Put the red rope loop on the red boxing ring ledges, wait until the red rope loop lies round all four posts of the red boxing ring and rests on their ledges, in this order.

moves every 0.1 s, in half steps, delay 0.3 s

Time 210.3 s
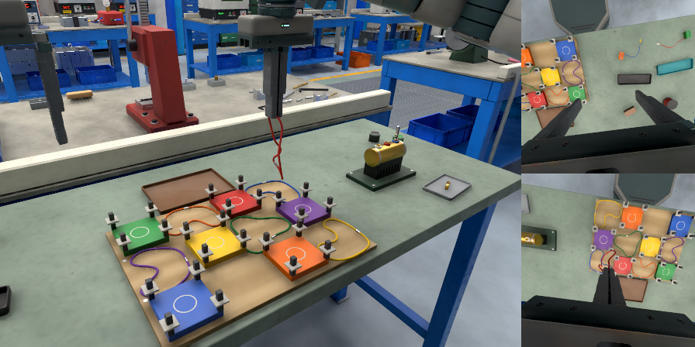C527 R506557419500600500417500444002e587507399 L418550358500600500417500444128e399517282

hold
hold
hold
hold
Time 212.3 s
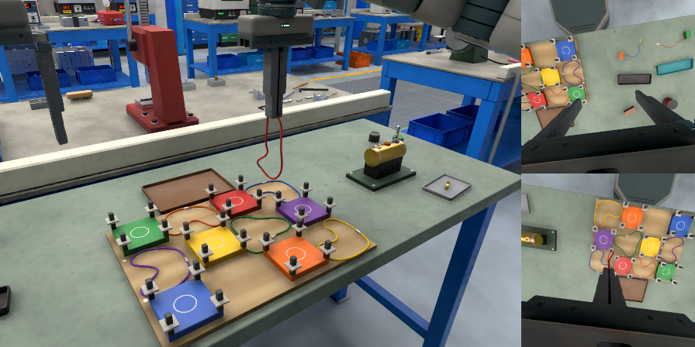C527 R506557419500600500417500444002e587507399 L418550358500600500417500444128e399517282

hold
hold
hold
hold
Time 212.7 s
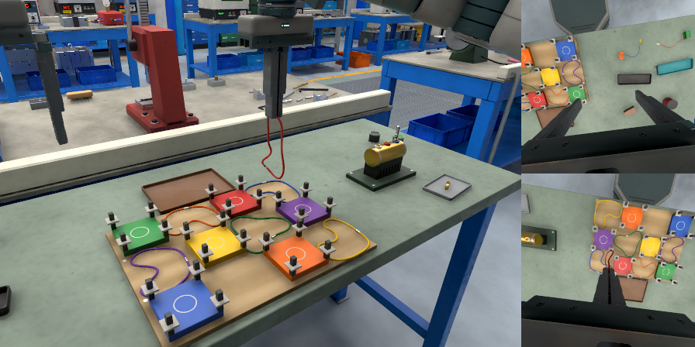C527 R506557419500600500417500444002e587507399 L418550358500600500417500444128e399517282

hold
hold
hold
hold
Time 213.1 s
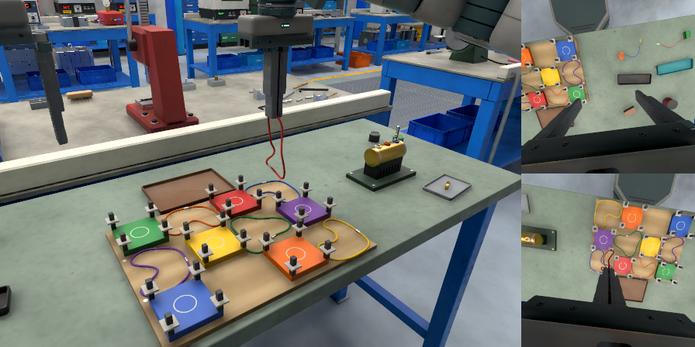C527 R506557419500600500417500444002e587507399 L418550358500600500417500444128e399517282

hold
hold
hold
hold
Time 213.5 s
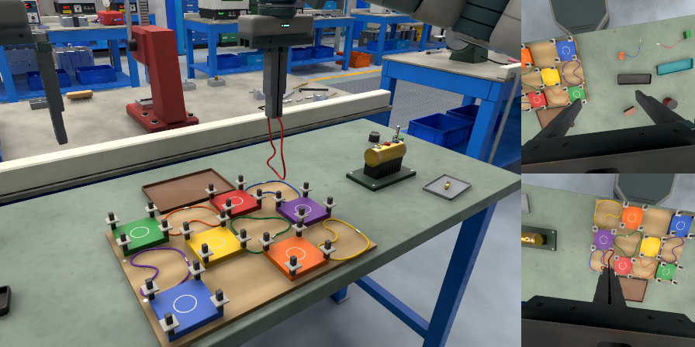C527 R506557419500600500417500444002e587507399 L418550358500600500417500444128e399517282

hold
hold
hold
hold
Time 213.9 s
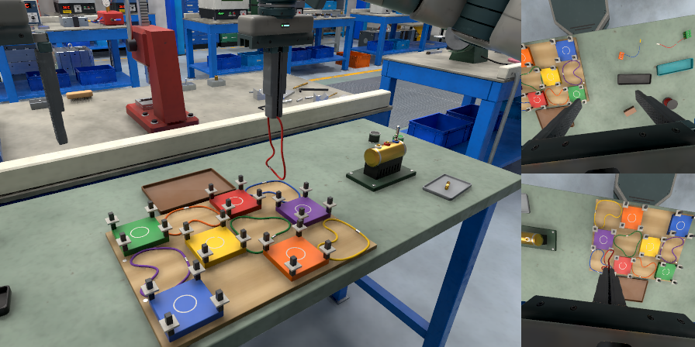C527 R506557419500600500417500444002e587507399 L418550358500600500417500444128e399517282

hold
hold
hold
hold
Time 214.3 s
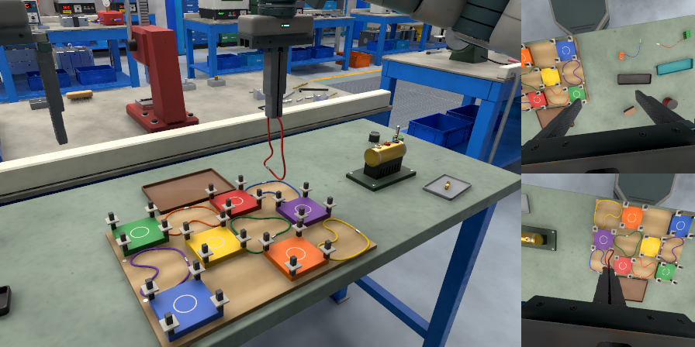C527 R506557419500600500417500444002e587507399 L418550358500600500417500444128e399517282

hold
hold
hold
hold
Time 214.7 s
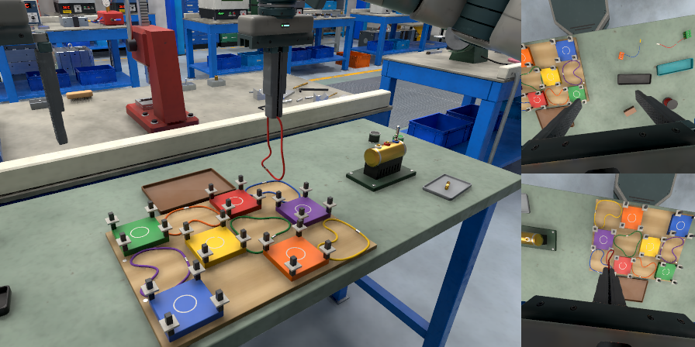C527 R506557419500600500417500444002e587507399 L418550358500600500417500444128e399517282

hold
hold
hold
hold
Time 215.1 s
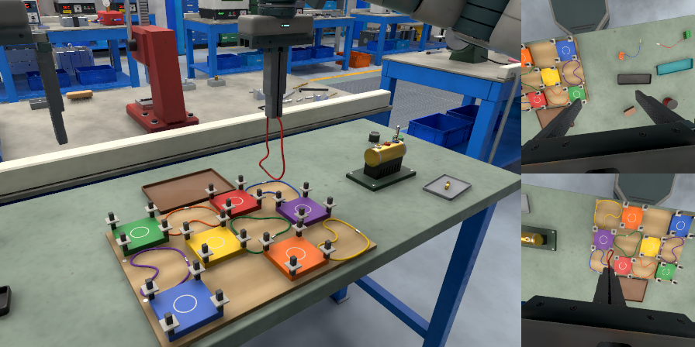C527 R506557419500600500417500444002e587507399 L418550358500600500417500444128e399517282

hold
hold
hold
hold
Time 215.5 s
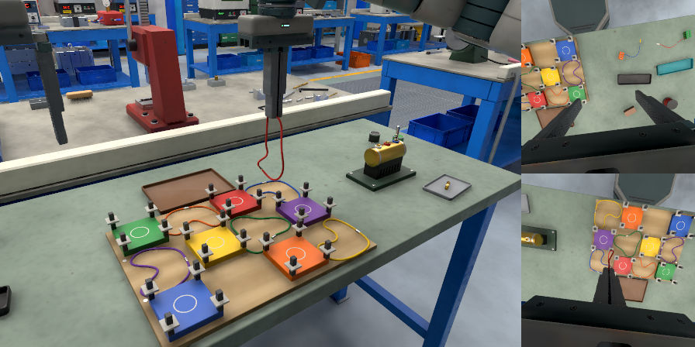C527 R506557419500600500417500444002e587507399 L418550358500600500417500444128e399517282

hold
hold
hold
hold
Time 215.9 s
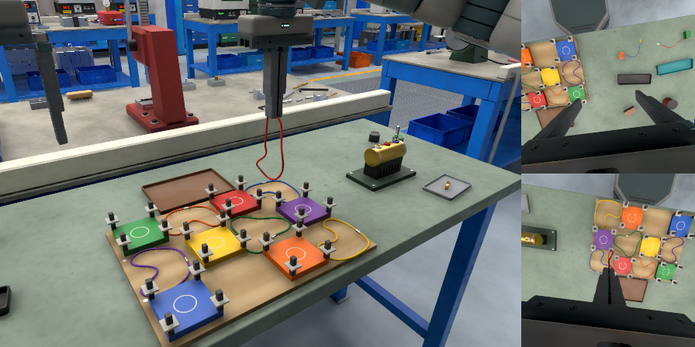C527 R506557419500600500417500444002e587507399 L418550358500600500417500444128e399517282

hold
hold
hold
hold
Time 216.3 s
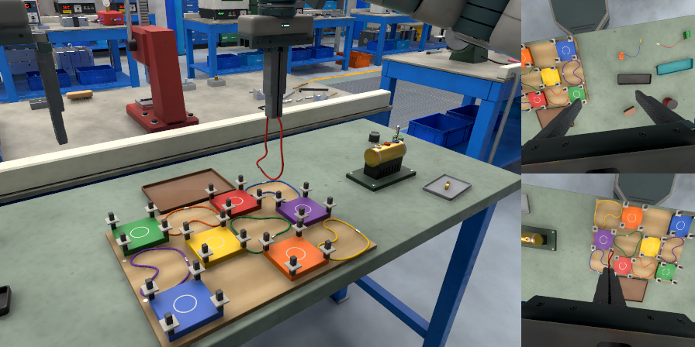C527 R506557419500600500417500444002e587507399 L418550358500600500417500444128e399517282

hold
hold
hold
hold
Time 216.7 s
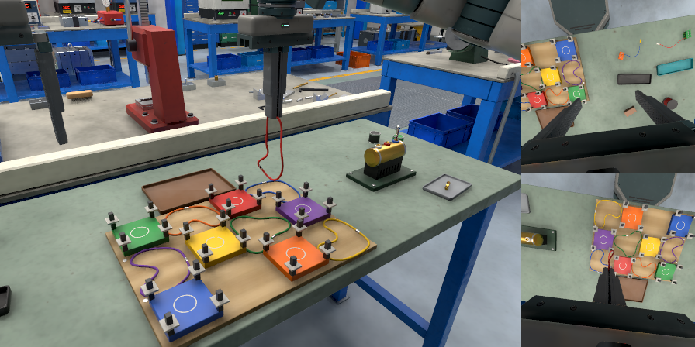C527 R506557419500600500417500444002e587507399 L418550358500600500417500444128e399517282

hold
hold
hold
hold
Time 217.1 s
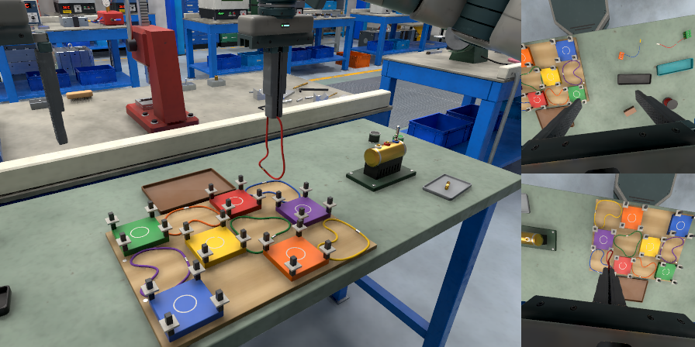C527 R506557419500600500417500444002e587507399 L418550358500600500417500444128e399517282

hold
hold
hold
hold
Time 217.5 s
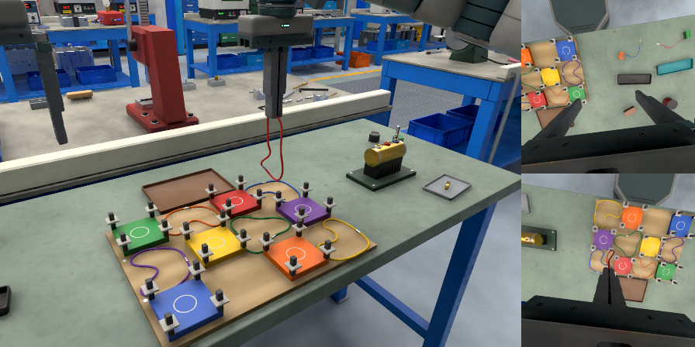C527 R506557419500600500417500444002e587507399 L418550358500600500417500444128e399517282

hold
hold
hold
hold
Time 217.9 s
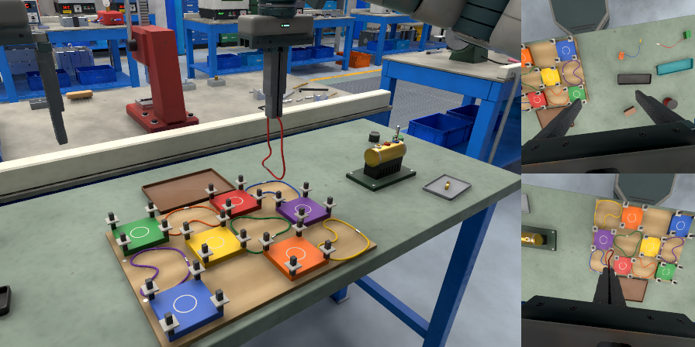C527 R506557419500600500417500444002e587507399 L418550358500600500417500444128e399517282

hold
hold
hold
hold
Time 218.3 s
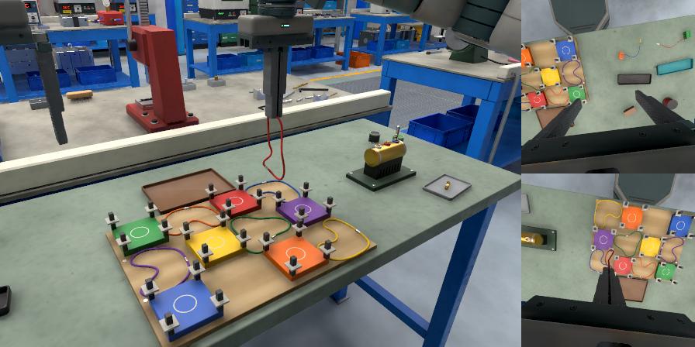C527 R506557419500600500417500444002e587507399 L418550358500600500417500444128e399517282

hold
hold
hold
hold
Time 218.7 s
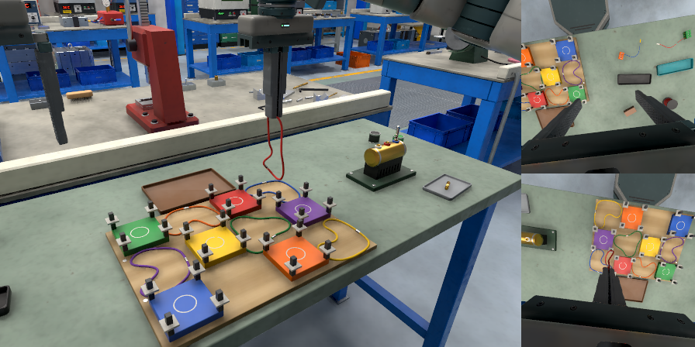C527 R506557419500600500417500444002e587507399 L418550358500600500417500444128e399517282

hold
hold
hold
hold
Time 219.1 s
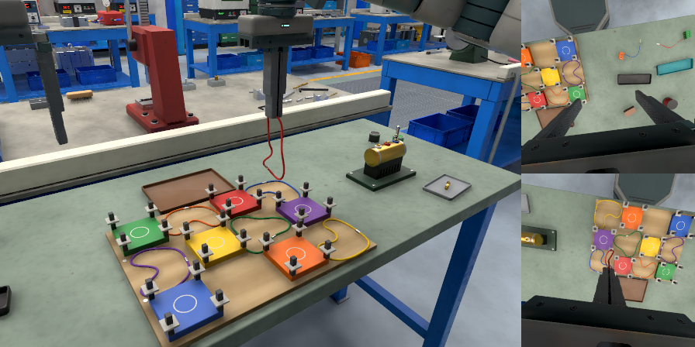C527 R506557419500600500417500444002e587507399 L418550358500600500417500444128e399517282

hold
hold
hold
hold
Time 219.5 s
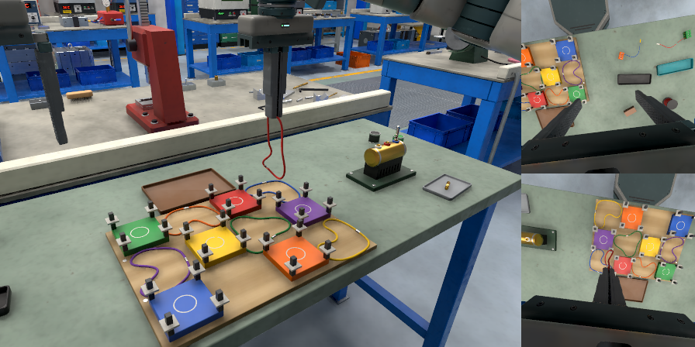C527 R506557419500600500417500444002e587507399 L418550358500600500417500444128e399517282

hold
hold
hold
hold
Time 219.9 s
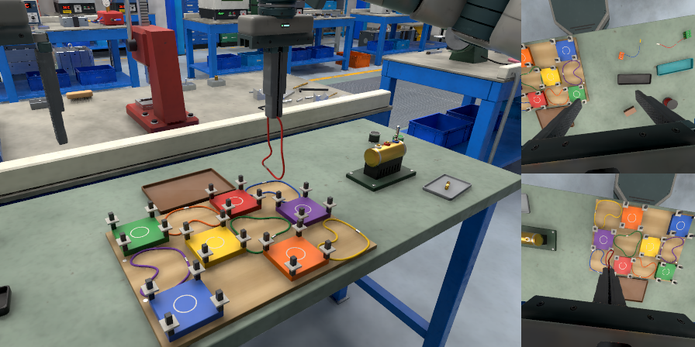C527 R506557419500600500417500444002e587507399 L418550358500600500417500444128e399517282

hold
hold
hold
hold
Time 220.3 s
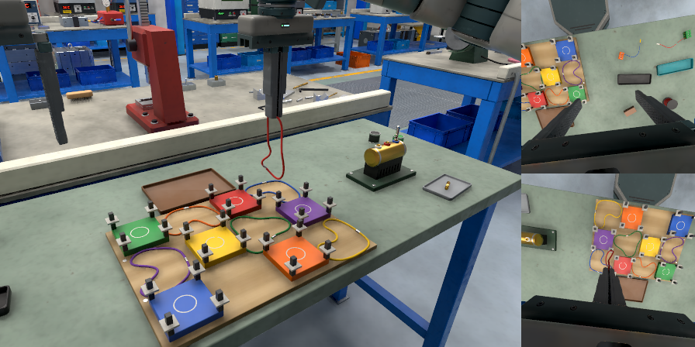C527 R506557419500600500417500444002e587507399 L418550358500600500417500444128e399517282

hold
hold
hold
hold
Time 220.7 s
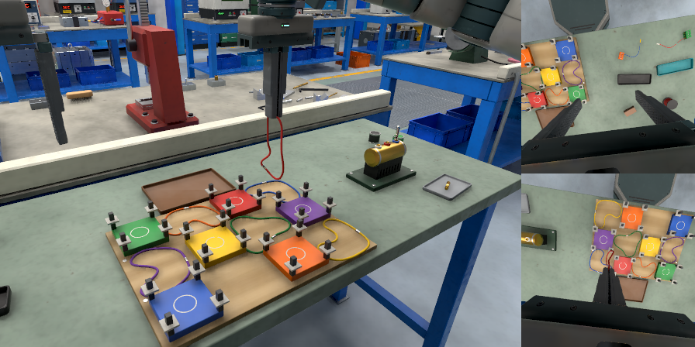C527 R506557419500600500417500444002e587507399 L418550358500600500417500444128e399517282

hold
hold
hold
hold
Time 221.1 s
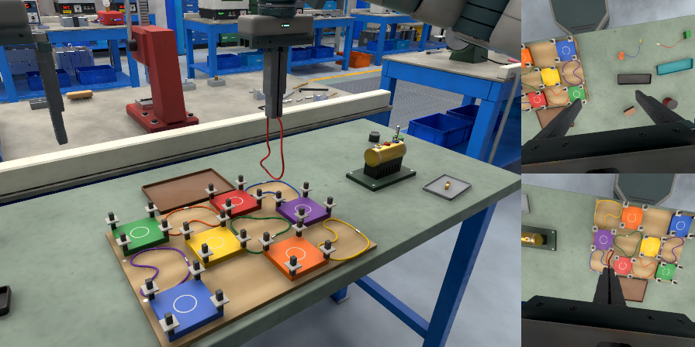C527 R506557419500600500417500444002e587507399 L418550358500600500417500444128e399517282

hold
hold
hold
hold
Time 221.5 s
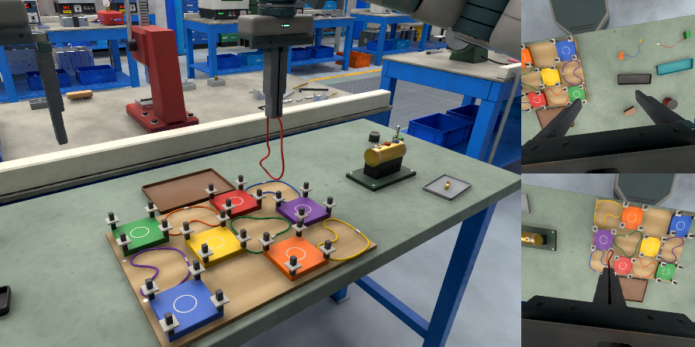C527 R506557419500600500417500444002e587507399 L418550358500600500417500444128e399517282

hold
hold
hold
hold
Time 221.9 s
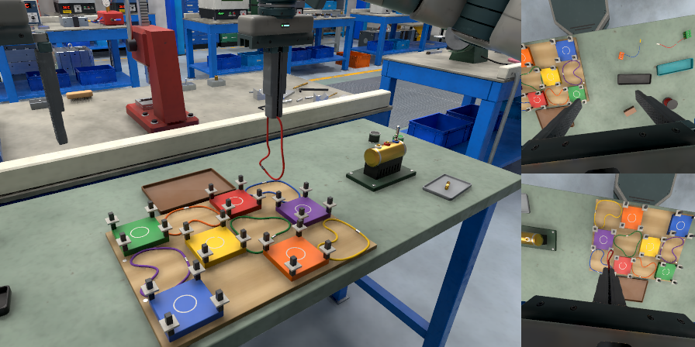C527 R506557419500600500417500444002e587507399 L418550358500600500417500444128e399517282

hold
hold
hold
hold
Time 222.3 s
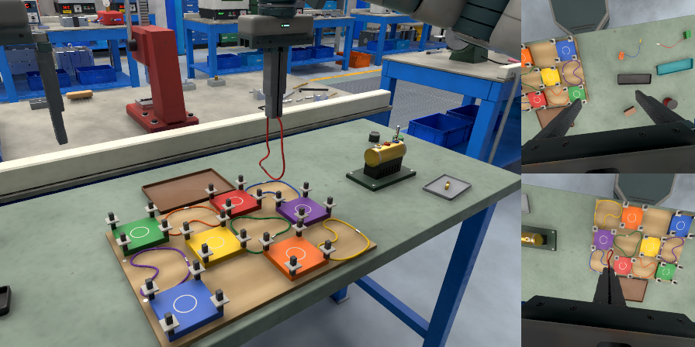C527 R506557419500600500417500444002e587507399 L418550358500600500417500444128e399517282

hold
hold
hold
hold
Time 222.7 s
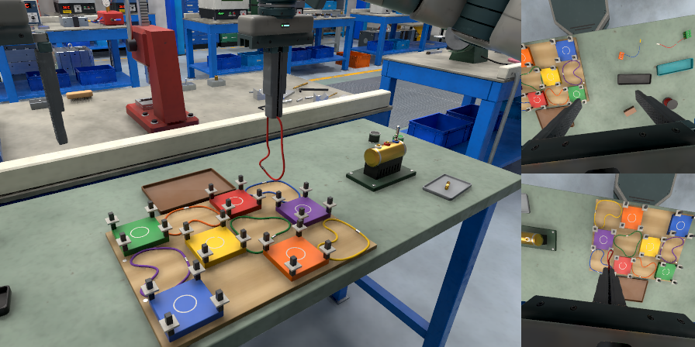C527 R506557419500600500417500444002e587507399 L418550358500600500417500444128e399517282

hold
hold
hold
hold
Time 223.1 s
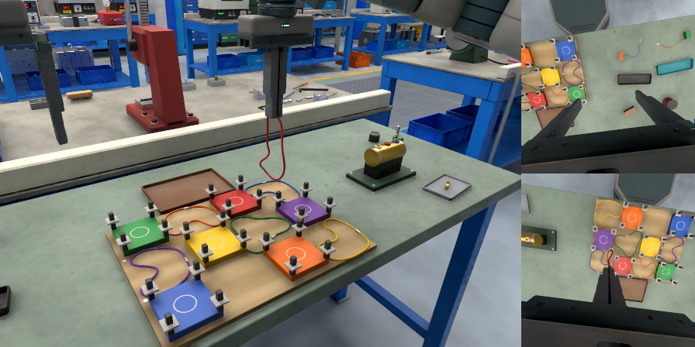C527 R506557419500600500417500444002e587507399 L418550358500600500417500444128e399517282

hold
hold
hold
hold
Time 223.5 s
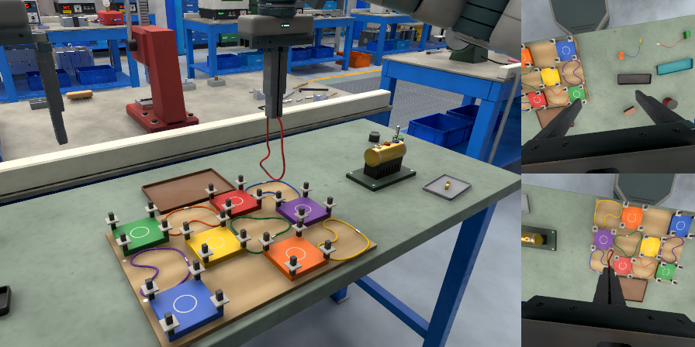C527 R506557419500600500417500444002e587507399 L418550358500600500417500444128e399517282

hold
hold
hold
hold
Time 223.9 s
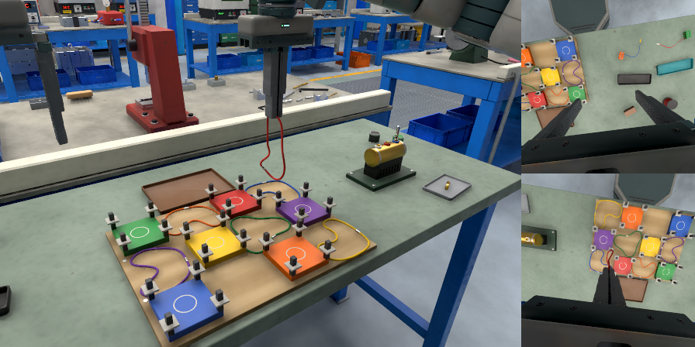C527 R506557419500600500417500444002e587507399 L418550358500600500417500444128e399517282

hold
hold
hold
hold
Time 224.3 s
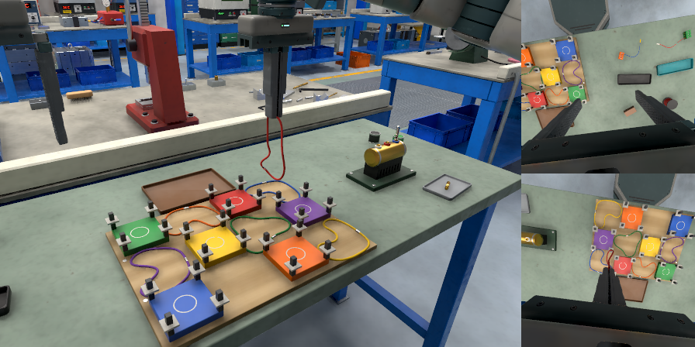C527 R506557419500600500417500444002e587507399 L418550358500600500417500444128e399517282

hold
hold
hold
hold
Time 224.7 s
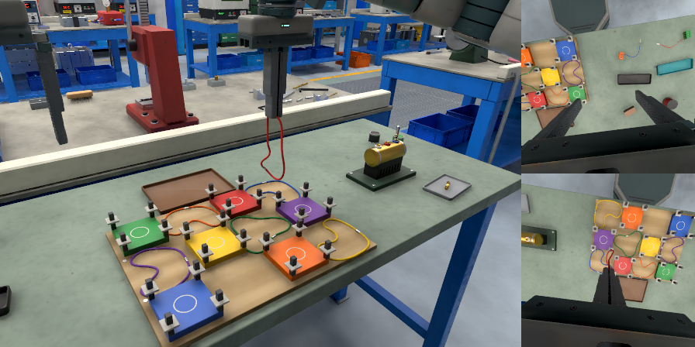C527 R506557419500600500417500444002e587507399 L418550358500600500417500444128e399517282

hold
hold
hold
hold
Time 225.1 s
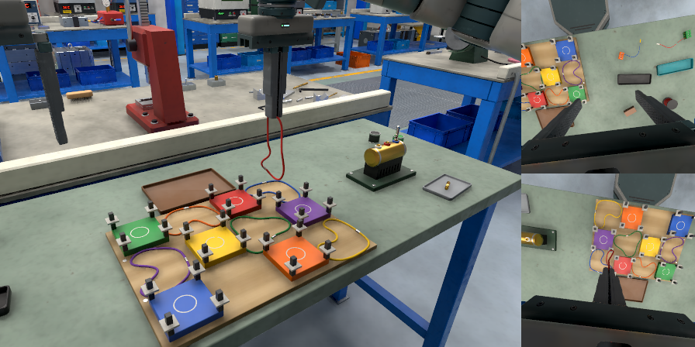C527 R506557419500600500417500444002e587507399 L418550358500600500417500444128e399517282

hold
hold
hold
hold
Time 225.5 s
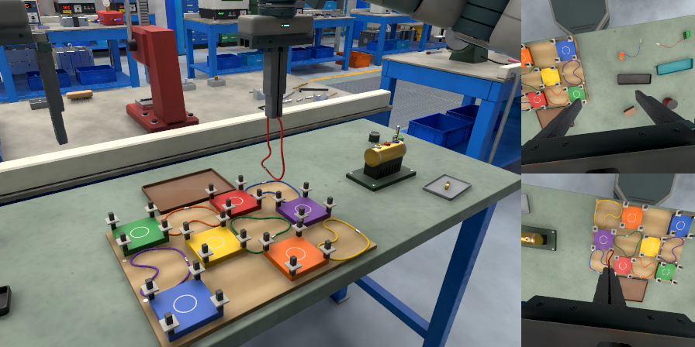C527 R506557419500600500417500444002e587507399 L418550358500600500417500444128e399517282

hold
hold
hold
hold
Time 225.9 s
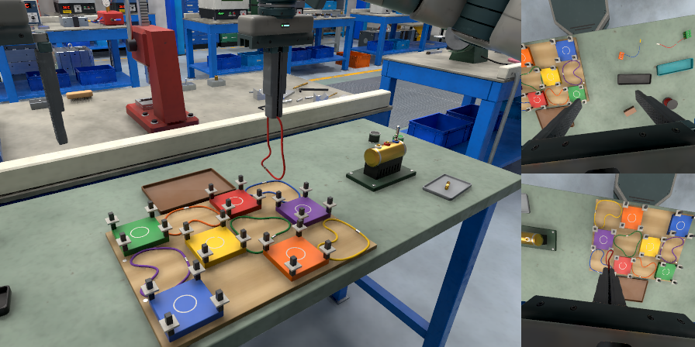C527 R506557419500600500417500444002e587507399 L418550358500600500417500444128e399517282

hold
hold
hold
hold
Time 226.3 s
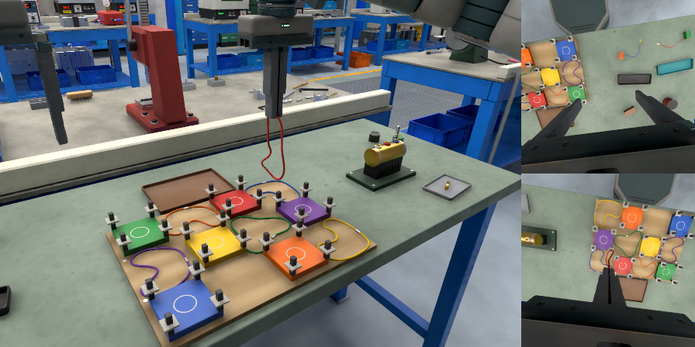C527 R506557419500600500417500444002e587507399 L418550358500600500417500444128e399517282

hold
hold
hold
hold
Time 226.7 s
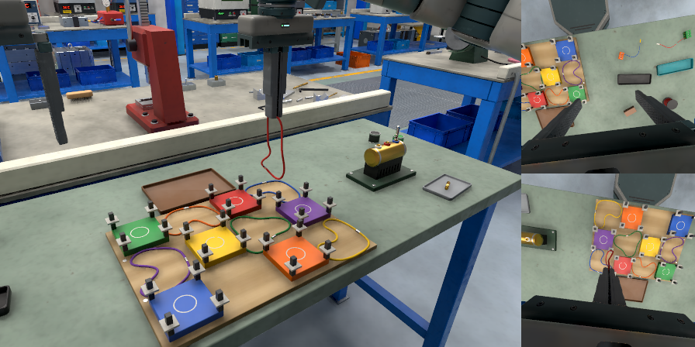C527 R506557419500600500417500444002e587507399 L418550358500600500417500444128e399517282

hold
hold
hold
hold
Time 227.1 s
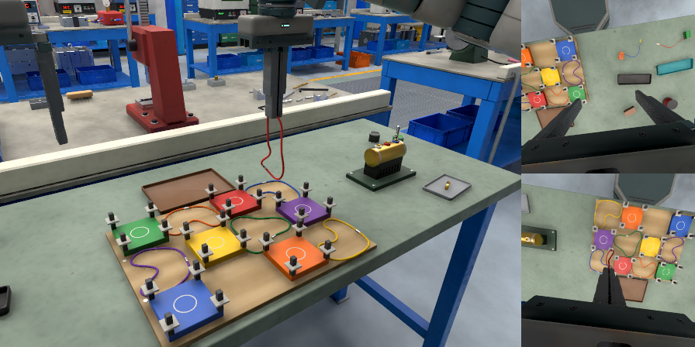C527 R506557419500600500417500444002e587507399 L418550358500600500417500444128e399517282

hold
hold
hold
hold
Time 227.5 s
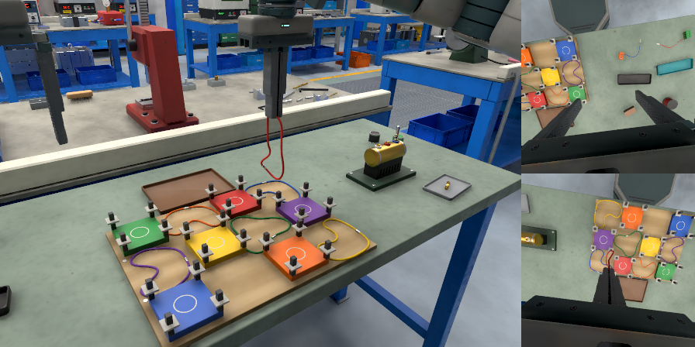C527 R506557419500600500417500444002e587507399 L418550358500600500417500444128e399517282

hold
hold
hold
hold
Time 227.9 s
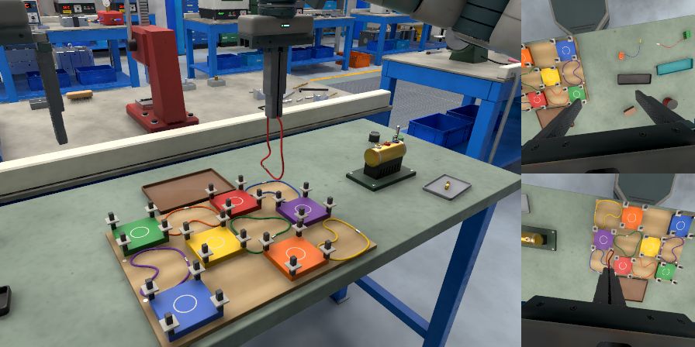C527 R506557419500600500417500444002e587507399 L418550358500600500417500444128e399517282

hold
hold
hold
hold
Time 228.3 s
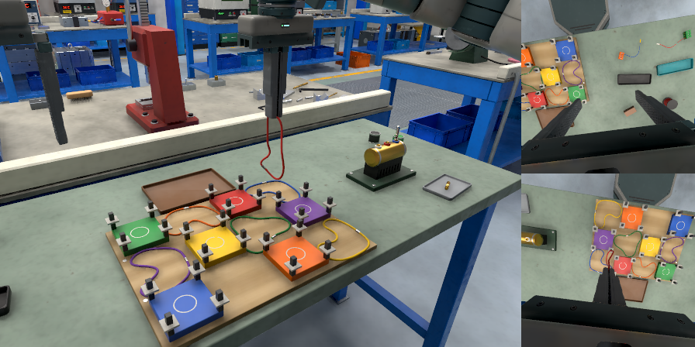C527 R506557419500600500417500444002e587507399 L418550358500600500417500444128e399517282

hold
hold
hold
R499508493
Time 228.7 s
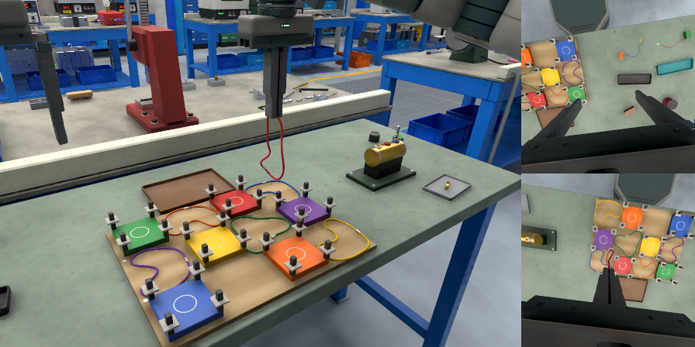C527 R506557419500600500417500444002e587507399 L418550358500600500417500444128e399517282

R497518487
R495524484
R488524483
R481518484
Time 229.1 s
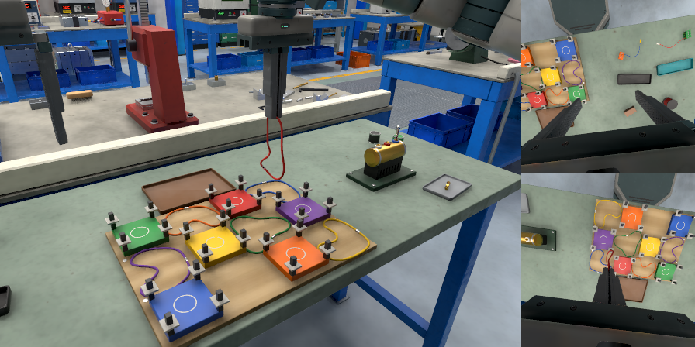C527 R506558418500600500417500444002e587508399 L418550358500600500417500444128e399517282

R476512481
R474508480
R473504478
R470506476
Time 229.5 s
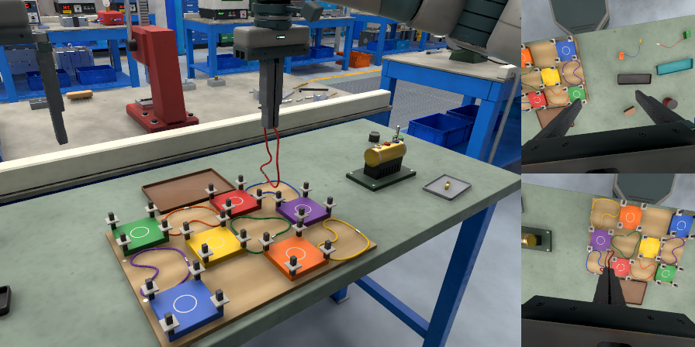C527 R504562416500600500417500444002e586510399 L418550358500600500417500444128e399517282

R468506475
R464510473
R462514472e466502496
R459520470
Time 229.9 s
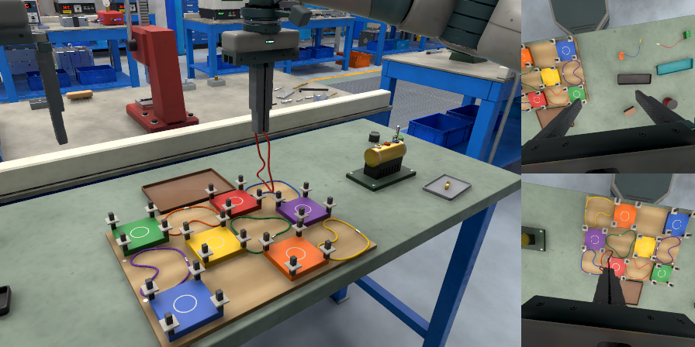C527 R499563413500600500417500444002e582510399 L418550358500600500417500444128e399517282

R458524468
R456528467
R458532468
R470524476
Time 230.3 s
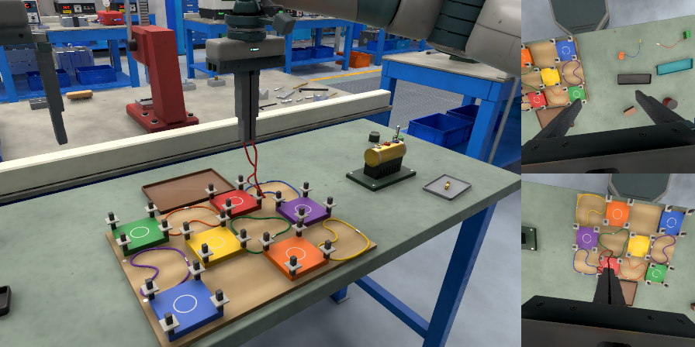C527 R492566408500600500417500444002e576511398 L418550358500600500417500444128e399517282

hold
hold
hold
hold
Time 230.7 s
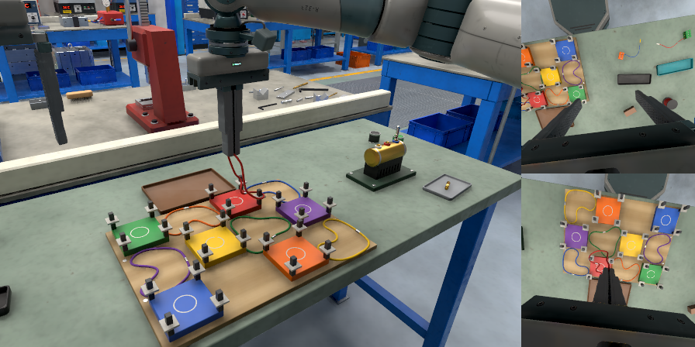C527 R486571404500600500417500444002e571513398 L418550358500600500417500444128e399517282

R501498498
hold
hold
hold
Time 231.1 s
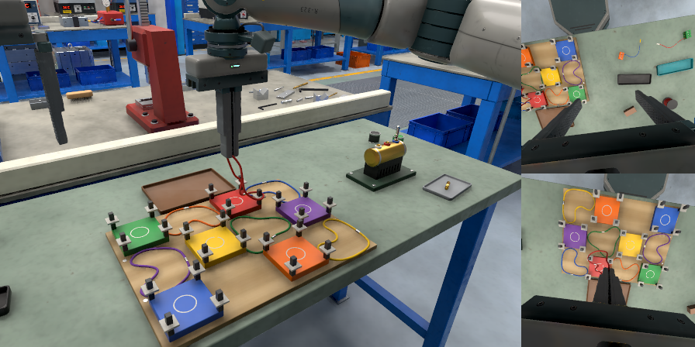C527 R486571404500600500417500444002e571513398 L418550358500600500417500444128e399517282

hold
hold
hold
hold
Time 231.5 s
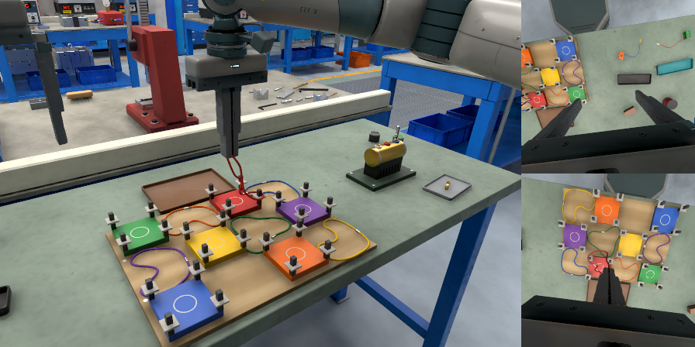C527 R486571404500600500417500444002e571513398 L418550358500600500417500444128e399517282

hold
hold
hold
hold
